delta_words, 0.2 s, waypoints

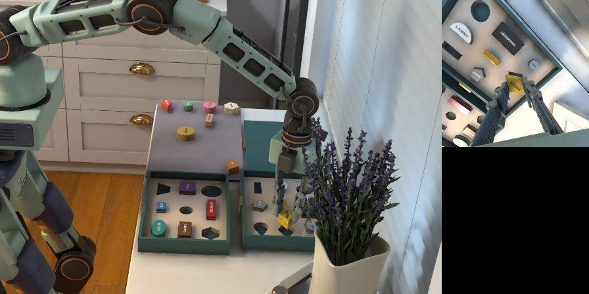R 199 937 1330, 0 100 1, 86 1 -51, 32. Base. Camera 1015, 3 51 86, 100 -5 0

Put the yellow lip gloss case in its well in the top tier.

R right 2 down 10 near 2 tipright 1 close 5 B500500500
